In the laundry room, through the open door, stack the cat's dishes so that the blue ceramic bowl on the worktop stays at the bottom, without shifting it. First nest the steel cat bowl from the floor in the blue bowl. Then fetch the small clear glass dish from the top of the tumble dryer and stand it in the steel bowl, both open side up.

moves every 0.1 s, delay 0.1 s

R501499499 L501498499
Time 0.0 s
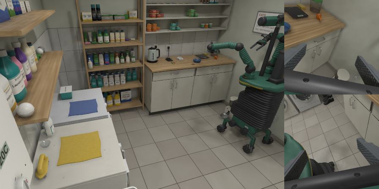C528 R872655867425565487487505599110e913610799 L741663855554542573583492444110e773624769

B500503500
B501511498
L500499499 B501522497
B502533496
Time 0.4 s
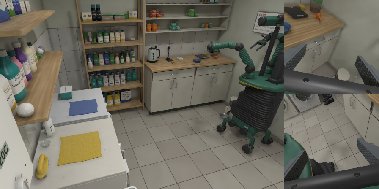C528 R871655867425564487488505599110e911610798 L740662855554542573582492444110e771624768

B502542494
B503550493
B503557492
B504562491
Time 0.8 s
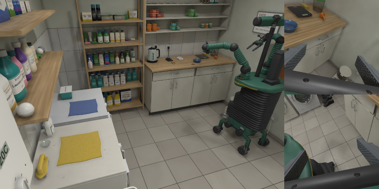C528 R853655859425565489489505599110e896610790 L722663849555542572581492442110e754625763

B504565491
B504566491
B504565491
B504563491
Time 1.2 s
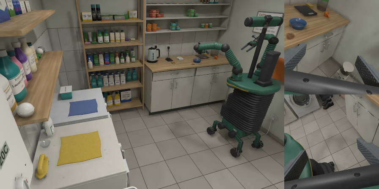C528 R829655849424565491492505600110e870610779 L697663843557542571580492440110e729625756

R502499500 B504559491
B503553492
B502546494
B502537495
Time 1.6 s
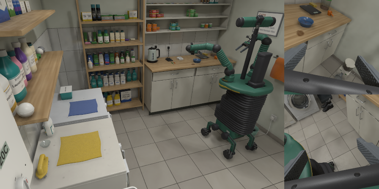C528 R807655840425565493495505600110e846610770 L675663837559541569578492438110e704624750

B502526496
B501515498
B500506499
B500501496
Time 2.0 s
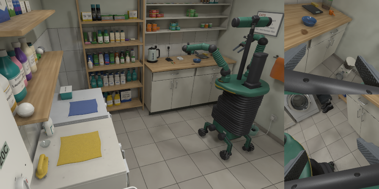C528 R798655837424565494496505600110e835610766 L667663836560541569578492437110e694624747

B500501491
B499502485
B499503479
B499504473
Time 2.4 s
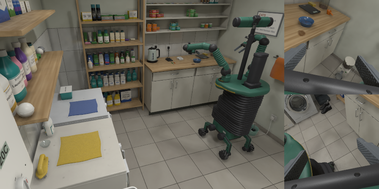C528 R803655837424565496499505600110e835610764 L671663840562542566575492435110e693624750

B498505468
B498505463
B498506457
B498507452
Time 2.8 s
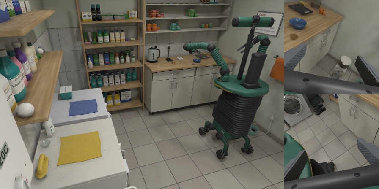C528 R810655833424565504509505599110e835610758 L679663850569542560568492427110e692625757

B498507447
B498508442
B497509438
B497510435
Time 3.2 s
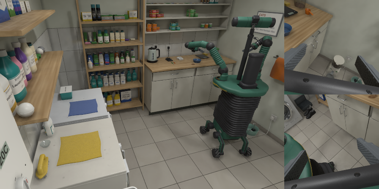C528 R822655827426565517526505596110e834610749 L696663865578542547555492417110e693624771

B497510431
B497510428
B497511425
B497512422
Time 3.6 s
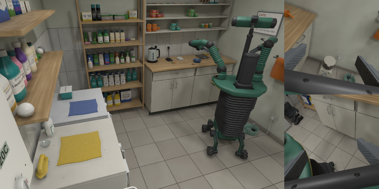C528 R836655815431565532546505589110e831610737 L720663879586542530536492407110e697624788

B497512419
B497512418
B497512417
B497512416
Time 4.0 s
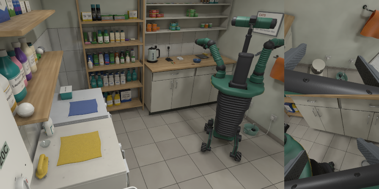C528 R848655799441565548566505575110e824610724 L752663889591542508512492401110e707625806

B497512415
B496512414
B496512415
B497513416
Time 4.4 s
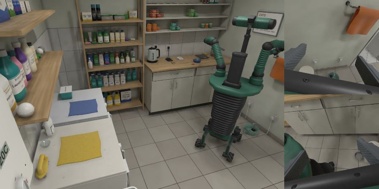C528 R856655778455565562583505555110e814610712 L787663891589542484486492401110e721625822

B497513416
B497512418
B497511420
B497511422
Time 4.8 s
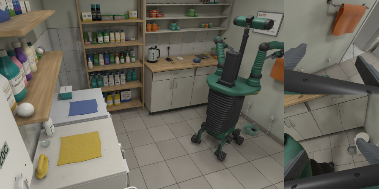C528 R858655758472565571594505533110e801610704 L819663884583542462462492408110e739625834

B497511424
B497511427
B497510431
B497509435
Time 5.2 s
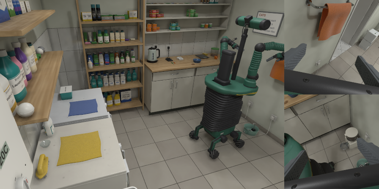C528 R856655739489565575599505510110e788610700 L847663870572542444442492419110e758625840

B497509439
B498509443
B498508447
B498507452
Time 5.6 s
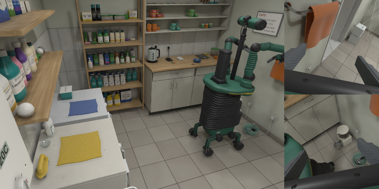C528 R851655725503565576600505492110e777610699 L866663856561542432428492431110e773624842

B498506457
B498505462
B498504468
B499504473
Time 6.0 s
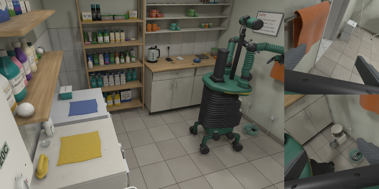C528 R846655715512565575598505480110e769610699 L877663843552542425420492440110e785624841

B499503479
B499502485
B500501490
hold
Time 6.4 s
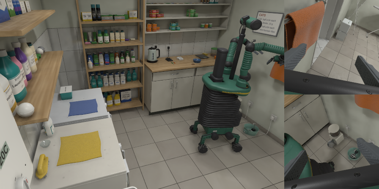C528 R844655711517565574596505474110e765610699 L882663837547542422417492445110e790624840

hold
hold
hold
L499511502500496501497
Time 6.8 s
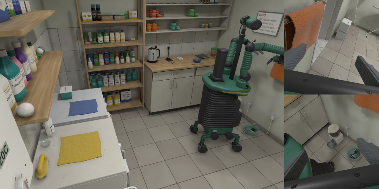C528 R844655711517565574596505474110e764610699 L883663837547542422417492445110e791624840

L500525506499491502492
L501537509498487503500
L500545512498485503495
L499550515498484504500
